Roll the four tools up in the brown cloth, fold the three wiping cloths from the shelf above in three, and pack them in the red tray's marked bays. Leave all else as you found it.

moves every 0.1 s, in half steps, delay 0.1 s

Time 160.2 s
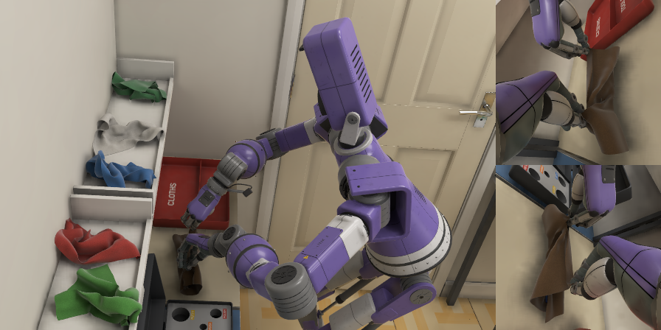C536 R485801575467592519451500413000t513539625i519549625m504545625r488547622e545772652 L485804539459591488555513417000t515459626i523447626m504451627r487453622e543736460

R519510499496502493500 L520508495504498491500
R519510499496502493500 L519508499504498491500
R518508501496502493500 L519508499506498493500e505496495
R519508499497502495500 L519508499506498493500
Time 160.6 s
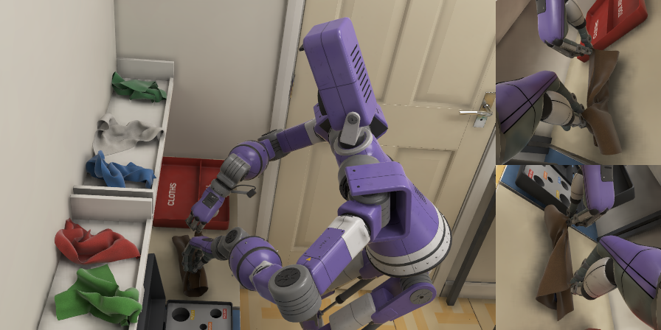C536 R489803575471594517450500413000t513539625i519549625m504545625r488547622e547774653 L489806538465593490556513418000t515459626i523447626m504451627r487453622e545736458

R521510499498502493500 L519506497504498493500
R521510499496502493500 L517506498504498493500
R516508500 L517506498504500493500
R515506500497500495500 L513506499503500495500
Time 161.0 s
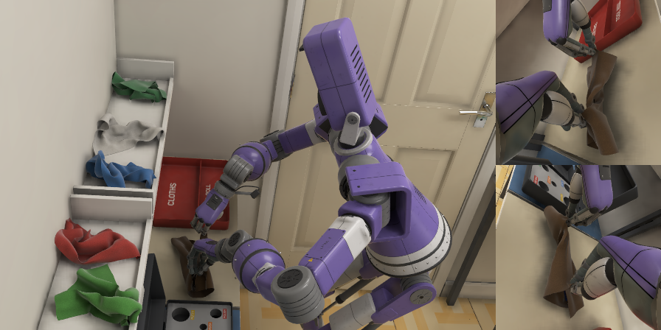C536 R494805575476596515449500414000t513539625i519549625m504545625r488547622e549775653 L493807538470595493558513420000t515459626i523447626m504451627r487453622e547735457

R511506499 L509504498503500497500m500505497
R508504500499500498500 L507504498503498497500
L504502499
hold
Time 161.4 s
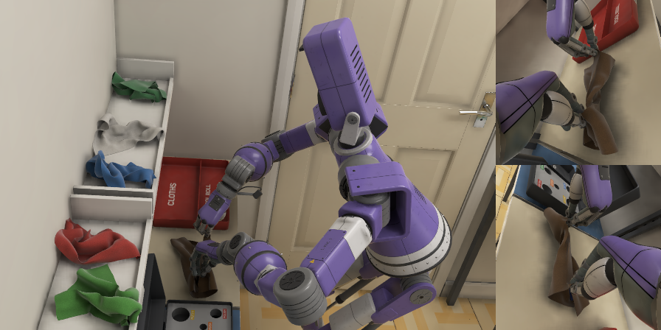C536 R496806575478597513449500414000t513539625i519549625m504545625r488547622e550775654 L495808538472596495559513420000t514459626i523447626m504451627r487453622e548735456

hold
hold
hold
hold
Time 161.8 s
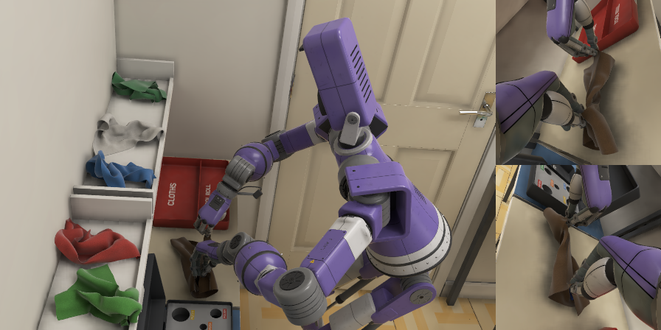C536 R496806575478597513449500414000t513539625i519549625m504545625r488547622e550776654 L495808538472596495559513420000t514459626i523447626m504451627r487453622e548736456

R502502500499500498500 L502502500
R506504501 L506504501500502498500
R512508503497502495500 L510506502501502496500
R516510502496502493500 L510506501501500494500
R516512502496500493500 L512508501501500494500
